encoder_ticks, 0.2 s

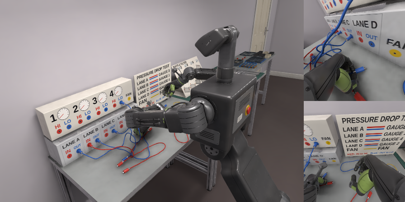R joints 59 65 -57 123 57 -62 91, 487 -193 186, 12 58 -81, 94 -33 -10, 4, tips 18 33 106, 18 61 108, 6 43 74, -10 40 67, -21 39 60. L joints 73 4 -103 77 42 -97 154, 535 21 -4, 30 -12 -95, -38 -92 0, 0, tips 18 -36 106, 19 -55 108, 6 -43 74, -10 -40 66, -21 -39 60. Torso joints 425. Base. Camera -299 785 738, 62 -66 -42, -75 -66 -6
2724,2793,1394,3453,2693,1339,3085,4,18,33,106,18,61,108,6,43,74,-10,40,67,-21,39,60,2879,2094,878,2928,2524,949,3805,0,18,-36,106,19,-55,108,6,-43,74,-10,-40,66,-21,-39,60,425,0,0,2048

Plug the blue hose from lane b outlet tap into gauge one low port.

2724,2793,1394,3453,2693,1339,3085,4,18,33,107,18,61,108,6,43,74,-10,41,66,-21,39,60,2877,2093,877,2927,2524,951,3806,0,19,-47,100,21,-44,101,6,-43,72,-10,-40,64,-21,-39,58,425,0,0,2048
